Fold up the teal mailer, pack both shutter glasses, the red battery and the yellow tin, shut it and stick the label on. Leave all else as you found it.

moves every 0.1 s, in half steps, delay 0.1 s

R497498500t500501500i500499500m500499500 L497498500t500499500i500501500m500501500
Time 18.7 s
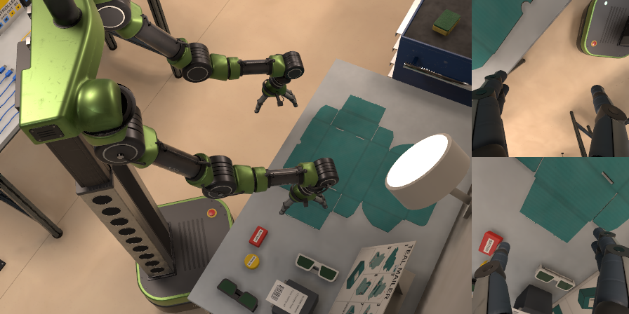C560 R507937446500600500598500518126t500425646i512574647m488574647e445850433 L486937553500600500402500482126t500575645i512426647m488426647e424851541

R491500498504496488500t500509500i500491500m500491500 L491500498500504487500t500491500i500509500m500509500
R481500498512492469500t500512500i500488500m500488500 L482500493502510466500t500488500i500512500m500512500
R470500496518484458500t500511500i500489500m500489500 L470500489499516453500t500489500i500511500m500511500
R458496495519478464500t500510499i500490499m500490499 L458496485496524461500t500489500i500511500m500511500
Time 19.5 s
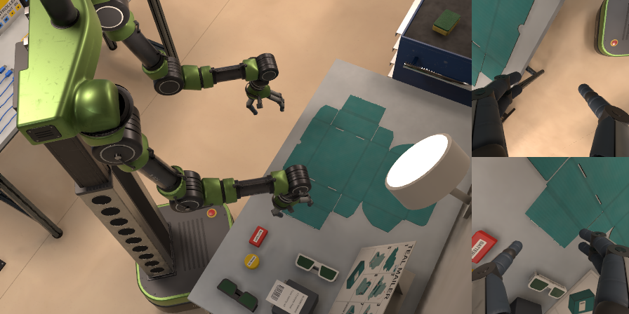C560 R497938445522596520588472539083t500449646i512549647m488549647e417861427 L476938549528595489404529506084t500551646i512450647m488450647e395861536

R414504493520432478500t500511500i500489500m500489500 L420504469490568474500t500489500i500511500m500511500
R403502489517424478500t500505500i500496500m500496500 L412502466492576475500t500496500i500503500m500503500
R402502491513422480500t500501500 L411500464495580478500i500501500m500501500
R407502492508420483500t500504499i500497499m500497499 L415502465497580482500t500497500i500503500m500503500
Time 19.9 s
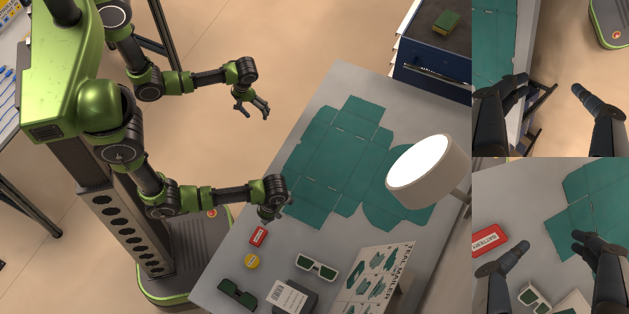C560 R482938445521590539561456567066t500458646i512541647m488541647e397863424 L463938543533590471420543542068t500543646i512458647m488458647e377863532

R413504494506420487500t500515498i500488499m500488499 L421504468500582484500t500485498i500512499m500512499
R417504495503418490500t500501500i500499500m500499500 L425504469500582487500t500497500i500504500m500504500
R421504496500418490500t500498500i500500501m500500501 L428504468503582490500
R423502497497418490500t500494501 L431502471505580491500i500497500m500497500
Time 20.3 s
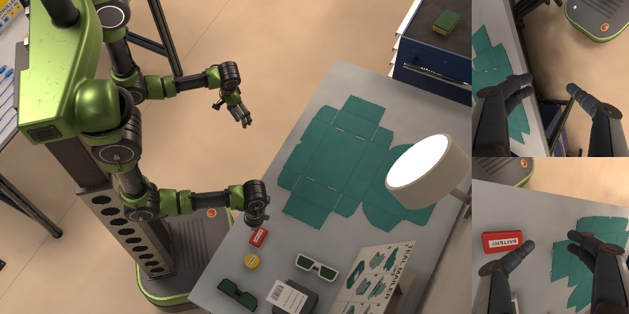C560 R468939444506587548520451585056t500463645i512537647m488537647e384862422 L450939538522587457452548573056t500537646i512464647m488464647e364862529

R430502498496426492500i500501500m500501500 L439500474505572494500t500502500
R447500496497444495500 L454500481505552497500
R467500497498466496500 L473500489504532498500
R486500499498484499500 L487500494501516498500
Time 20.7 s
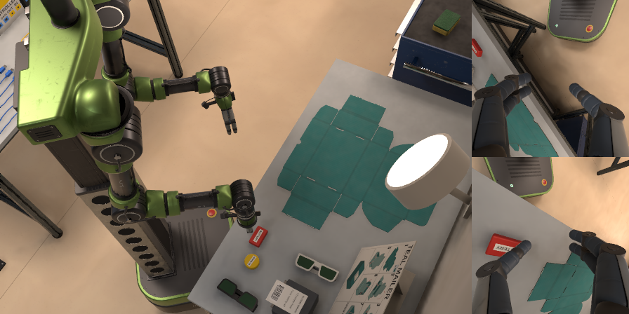C560 R457939444492588546487453587060t500461646i512537647m488537647e377861420 L441939534509588454481547586059t500539646i512462647m488462647e357861528

hold
R500500500500498500500
hold
hold
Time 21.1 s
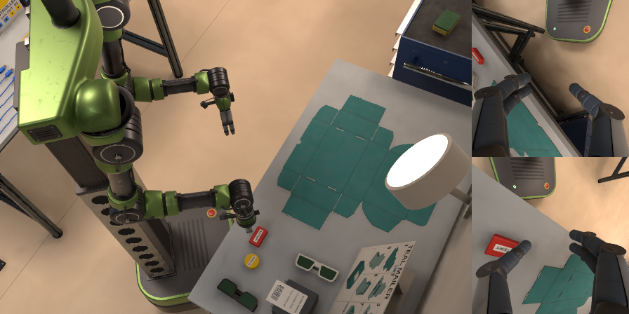C560 R457939444491588546484453587060t500461646i512538647m488538647e377861420 L441939534508588454484547587060t500539646i512462647m488462647e357861528

hold
hold
hold
R497498500 L498500499
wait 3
B501501499
B503505495
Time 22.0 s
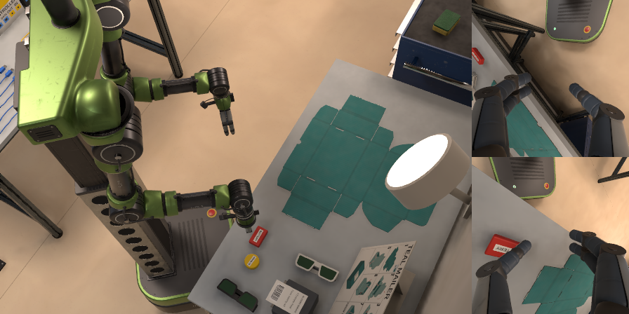C560 R457939444491588546484453587060t500461646i512538647m488538647e376861420 L441939534508588454484547587060t500539646i512462647m488462647e357861528

B507512488
B512519481
B517527473
B522534466
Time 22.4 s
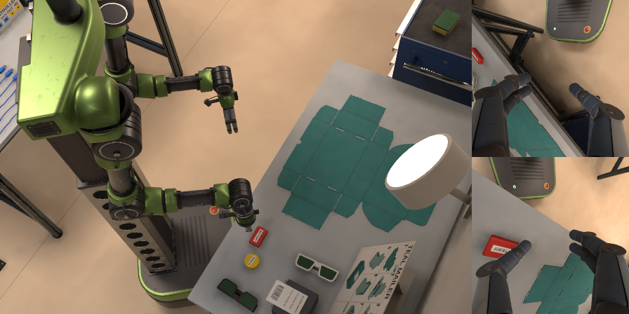C560 R458939447494588547489453587060t500461646i512538647m488538647e377861428 L446939537506588454489547588060t500539646i512462647m488462647e363861537

B527540460
B531545455
L502500501 B534550450
B536553445
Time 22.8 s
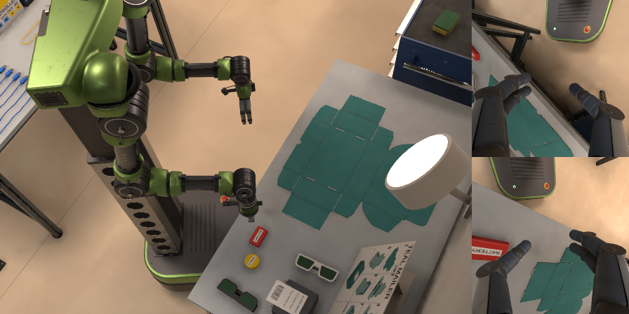C560 R463939456500588547500453588060t500461646i512538647m488538647e380861448 L463939547500588453500547588060t500539646i512462647m488462647e380861557

B538556442
B540558440
B541560439
B542560438
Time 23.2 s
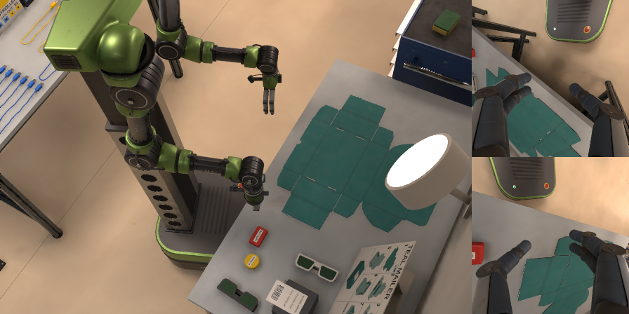C560 R471939466508588546515453587060t500461646i512538647m488538647e388861472 L487939556492588454516547587060t500539646i512462647m488462647e407861580

B541559439
B540558441
B537555444
B535552447
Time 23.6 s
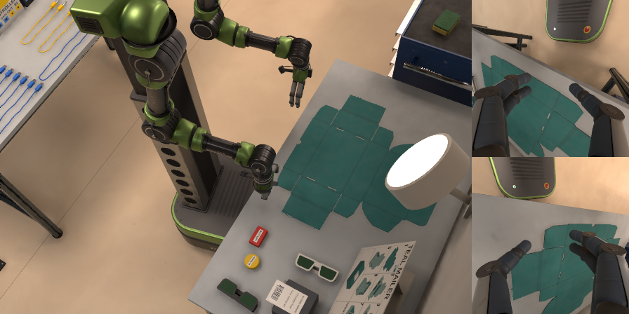C560 R482939475516588544530453583060t500461646i512538647m488538647e400861496 L513939561483588456530547583060t500539646i512462647m488462647e438861599

B532547452
B528542457
B524536463
B520530469
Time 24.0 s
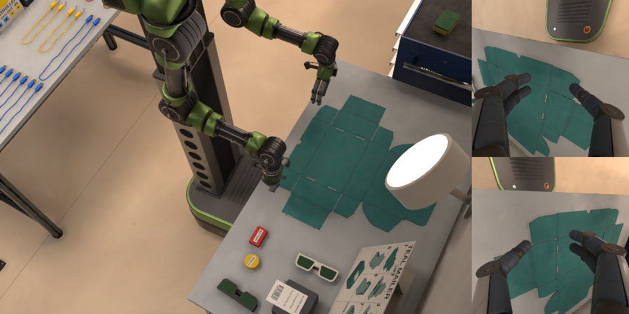C560 R490939481521588542541453578060t500461646i512538647m488538647e412861511 L532939562478588458541547578060t500539646i512462647m488462647e462861608

B515523477
B510516484
B505508492
hold
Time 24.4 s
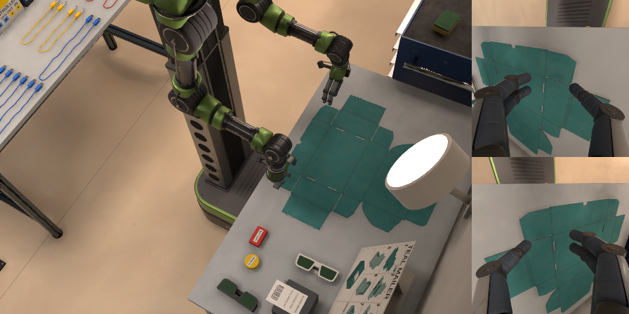C560 R494939482523588540545453576060t500461646i512538647m488538647e417860517 L540939561476588459545547576060t500539646i512462647m488462647e472861611

hold
R496500499
hold
hold
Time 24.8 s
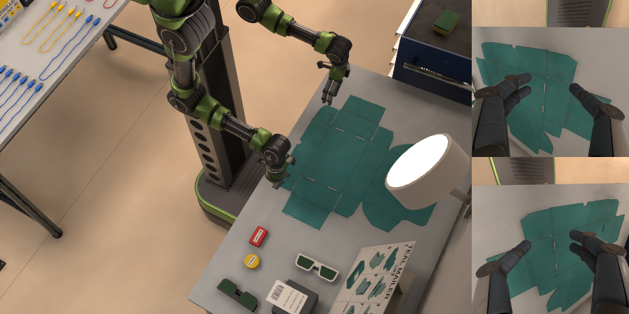C560 R493939482524588541545453576060t500461646i512538647m488538647e417861517 L539939561476588460545547576060t500539646i512462647m488462647e472861611

hold
R500504503 L500506503
R497518500e500518500 L499518502e500518500
R497532500e500534500 L497530500e500534500
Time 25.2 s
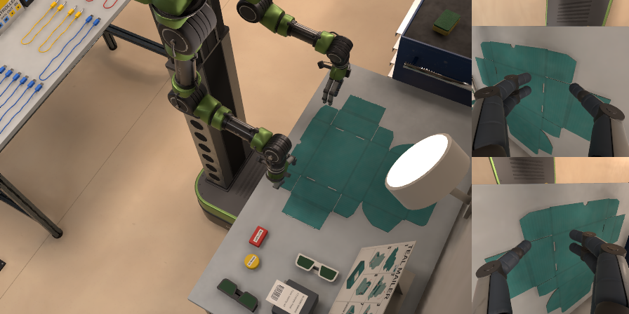C560 R493940482523588541545453576060t500461646i512538647m488538647e417861517 L540940561476588459545547576060t500539646i512462647m488462647e472861611

R498536499e500542500 L498536499e500542500
R500526500e500530500 L498526499e499530502
hold
hold
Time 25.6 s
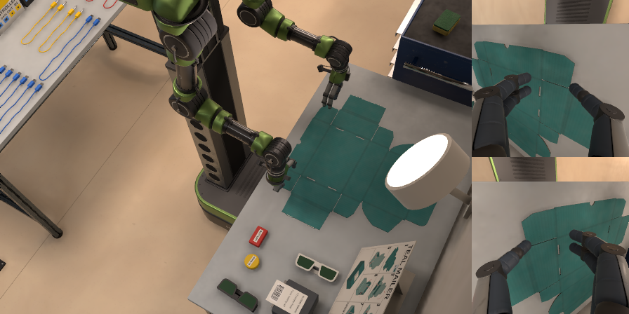C560 R493945482523588541545453576060t500461646i512538647m488538647e417867517 L540945561476588459545547576060t500539646i512462647m488462647e472867611

hold
R497504500 L499504502
R494526501 L496526502
R493548499 L493548502
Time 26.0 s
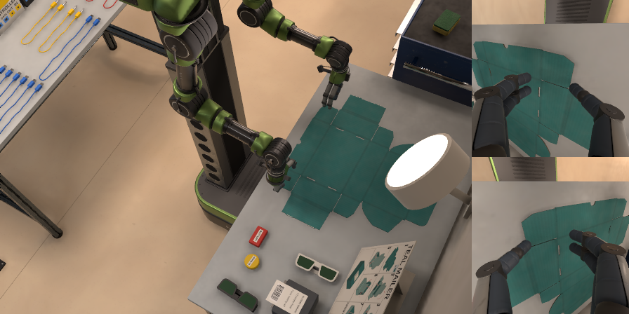C560 R493946482523588541545453576060t500461646i512538647m488538647e417867517 L539946561476588459545547576060t500539646i512462647m488462647e473867611

R494550501 L492550501
R497536500 L494536501
R497522500 L497522500
R497516500 L499516502
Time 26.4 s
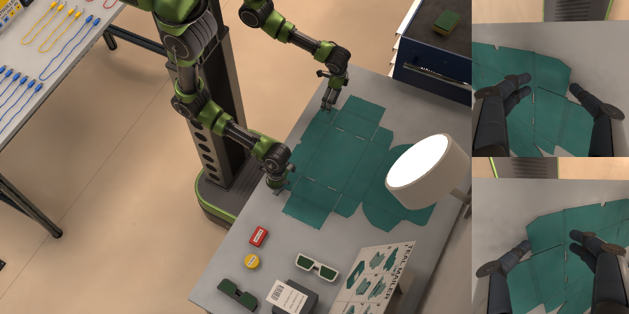C560 R493953482523588541545453576060t500461646i512538647m488538647e418867516 L539953561476588459545547576060t500539646i512462647m488462647e474867611

R497510500 L499512502
hold
Lt500502500
Rt500498500
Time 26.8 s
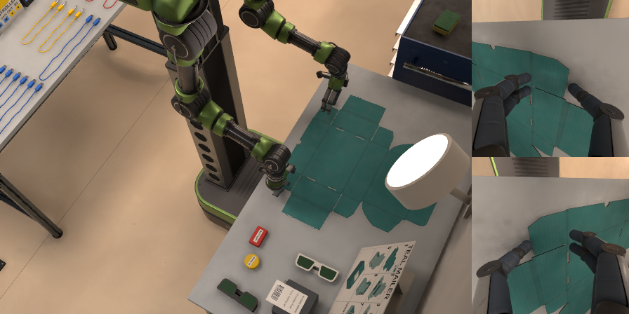C560 R492954482523589540545454577058t500463645i512538647m488538647e419867516 L539954561476589460545547576057t500537645i512462647m488462647e474867610

Lt500504500
Rt500497500 Lt500504501
R499504502 L497502498t500505501
R497504500t500496501 L497502495
R499502502 L493502489t500505501
R504502508t500495501 L490504484t500505501
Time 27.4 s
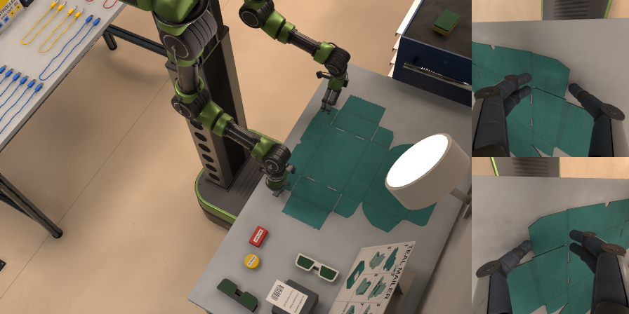C560 R492954481523589540545454577057t500463645i512538647m488538647e419867516 L539954561476589460545546576059t500538645i512462647m488462647e474867611

R508502516 L487504482
R509504520t500495501 L483504479
R508504519 L487506482
R506504515 L490506487
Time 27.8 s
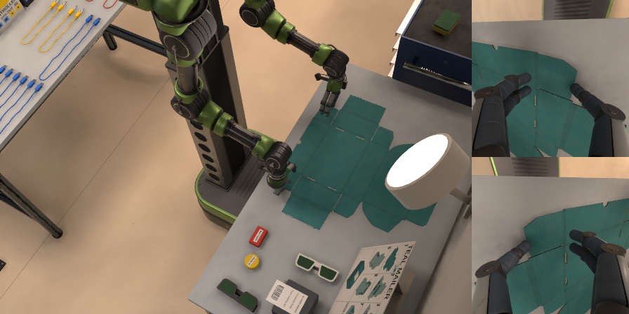C560 R494954483523589539545454577061t500459646i512538647m488538647e418867515 L537954558477589461545546577062t500541645i512462647m488462647e475867612

L493504492
R501502508 L495502496t500499501
R501498506504500498500t500502500 L495496496t500498501
R499490504t500503500 L497490498t500497501
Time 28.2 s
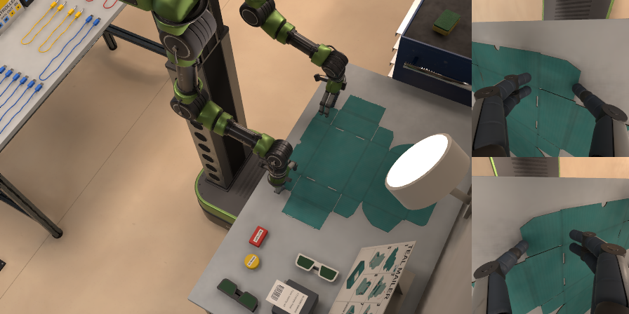C560 R494953484523589539545455577064t500456646i512538647m488538647e418867515 L537953557477589461545546577064t500544646i512462647m488462647e475867612

R501480506t500504500 L495480496t500495500
R502468507t500504500 L495468496t500495500
R504458511t500506500 L492458491t500494499
R508450519 L488452483t500493499
